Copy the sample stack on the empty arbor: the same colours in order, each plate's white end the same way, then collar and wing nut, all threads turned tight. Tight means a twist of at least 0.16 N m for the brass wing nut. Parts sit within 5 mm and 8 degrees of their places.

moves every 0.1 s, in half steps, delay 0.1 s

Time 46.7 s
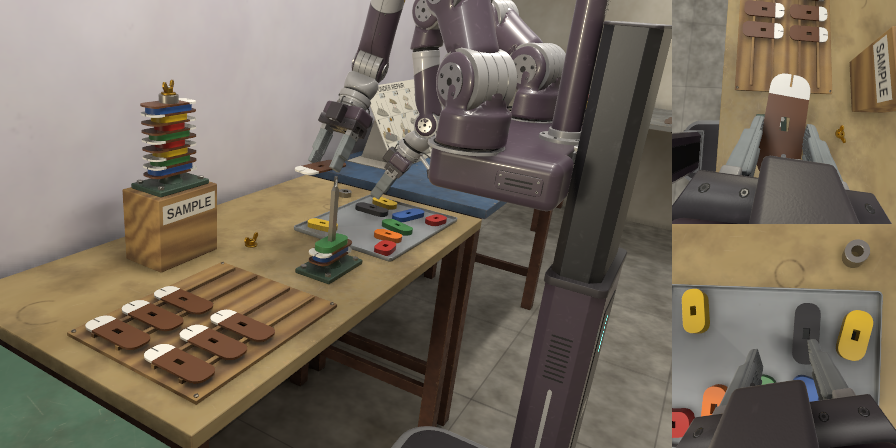C520 R540617647454587519539501592057e563498639 L503577555466585459422500563049e537465551

R528504576501538498500 L536508523501480498500
R528504571501538498500 L519504511501490498500
R527504567503536499500
R522502552503530499500
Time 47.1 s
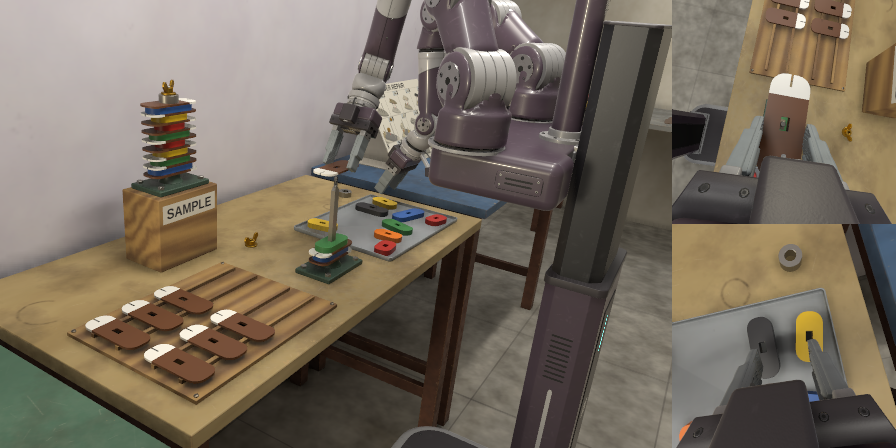C520 R546618663461587530562501578057e568499644 L510578560472585455415500553049e539468556

R515500537502520501500
R508498520500512500500
L501500498
hold
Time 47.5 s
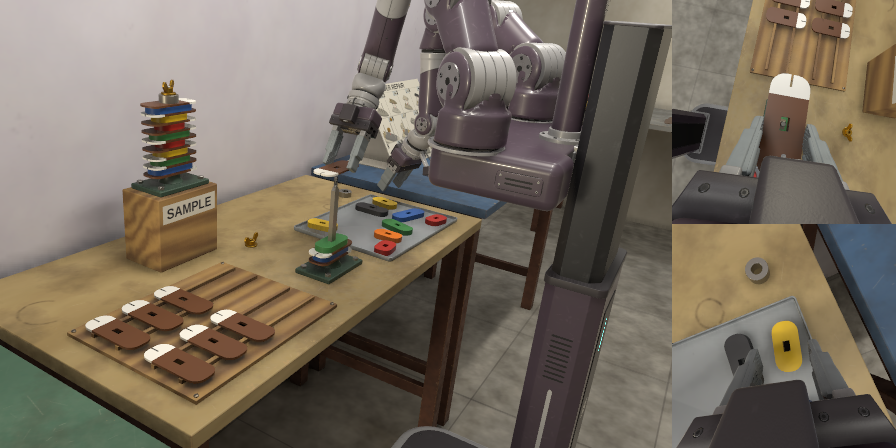C520 R549619670465587535572501570057e571500647 L510579560472585455415501553049e539468556

hold
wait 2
R499498496 L499498496
L498500493
R499498496 L500500494
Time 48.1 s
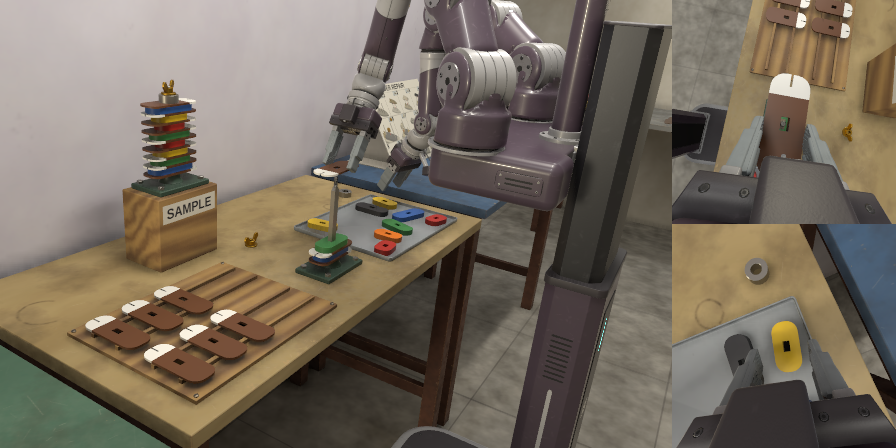C520 R548619670465587535572500569057e570500646 L509579560472585455415500553049e539468556

hold
hold
R501500496 L501508496
R501504496 L501518498
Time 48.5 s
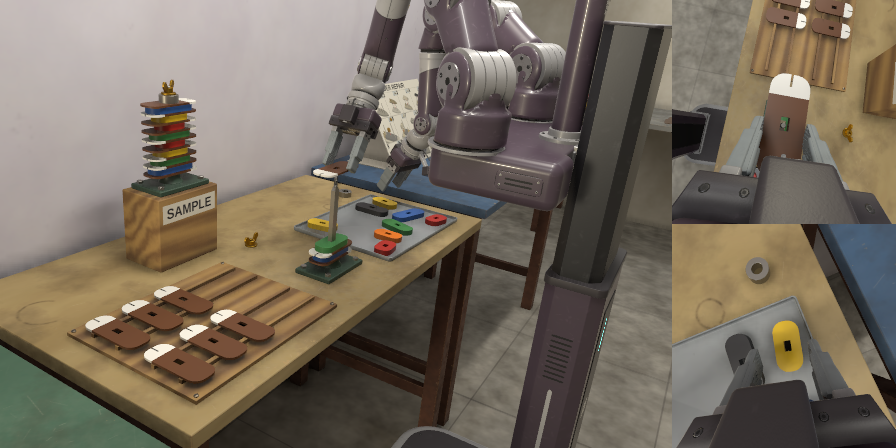C520 R548619670465587535572500569057e570500646 L509579559472585455415501553049e539468556

R503510497 L501522498
R503514499 L501522498
R503518497 L501522498502500501500
R503520497502502501500 L501524498
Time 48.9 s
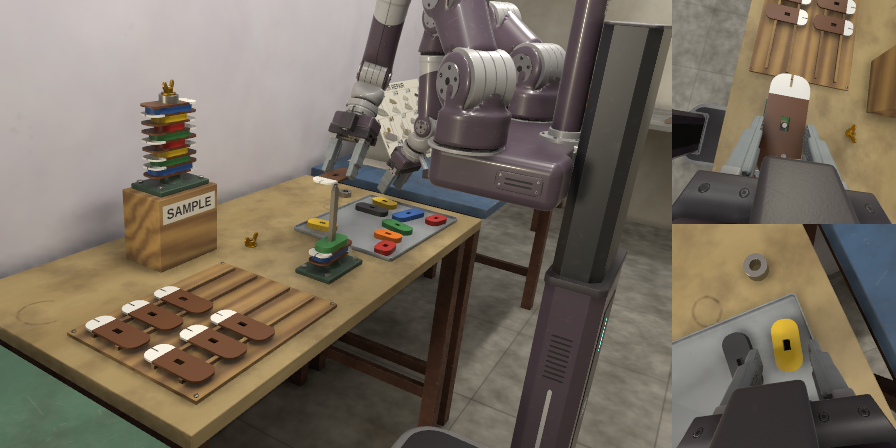C520 R549621670465587535572500569057e570502647 L509583559473585455415501553049e538471558

R503522497 L501530498
R503520497 L501538496
R501516498 L501548498
R501514496 L501560496
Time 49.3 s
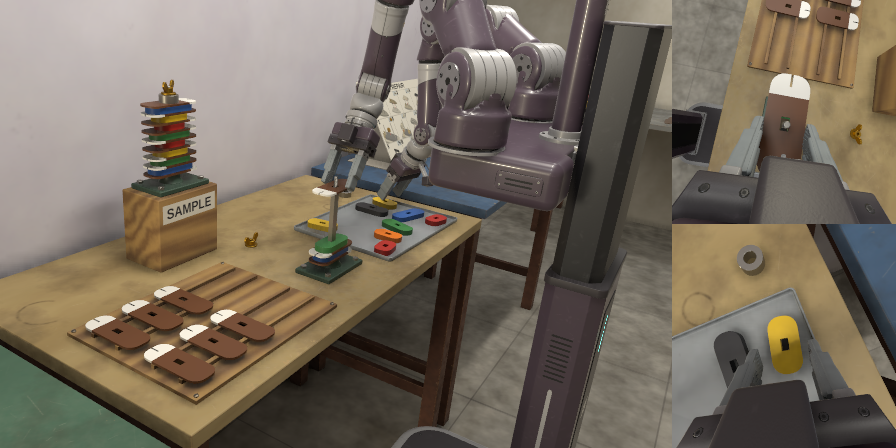C520 R549626670466587536573500569057e569507648 L509590559472585455415500553049e537476562

R501512496 L501578496
R501510496 L501588498
R501508498 L501586498
R501508498 L501576498
